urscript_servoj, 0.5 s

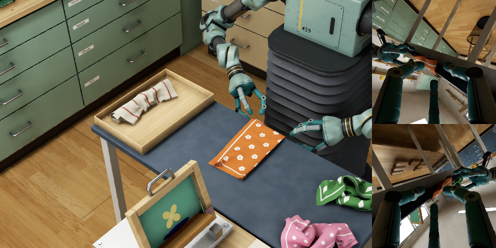R joints 2 49 -35 138 -141 40 132, 349 -72 -3, 44 81 -38, -26 53 81, 43, tips 0 -30 146, 25 14 147, -25 15 147. L joints -5 54 -28 136 -129 33 124, 346 110 -3, 46 -80 -37, 27 53 -80, 44, tips 0 30 147, 26 -15 147, -25 -15 147. Torso joints 301. Base. Camera 1593 852 1324, -53 -53 -66, -68 73 -5
servoj([0.0264, 0.8550, -0.6093, 2.4000, -2.4695, 0.7057, 2.2988]) # right
rq_move(178) # right
set_thumb([0.000, -0.030, 0.146]) # right
set_index([0.025, 0.014, 0.147]) # right
set_middle([-0.025, 0.015, 0.147]) # right
servoj([-0.0879, 0.9495, -0.4942, 2.3793, -2.2601, 0.5831, 2.1585]) # left
rq_move(176) # left
set_thumb([0.000, 0.030, 0.147]) # left
set_index([0.026, -0.015, 0.147]) # left
set_middle([-0.025, -0.015, 0.147]) # left
set_torso([0.301])
set_base([0.000, 0.000, 0.0000])

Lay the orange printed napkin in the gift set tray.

servoj([0.0394, 0.8535, -0.6106, 2.3897, -2.4565, 0.7060, 2.2914]) # right
set_index([0.025, 0.015, 0.147]) # right
set_middle([-0.026, 0.015, 0.147]) # right
servoj([-0.0733, 0.9472, -0.4973, 2.3699, -2.2484, 0.5866, 2.1522]) # left
set_base([-0.002, 0.000, 0.0000])
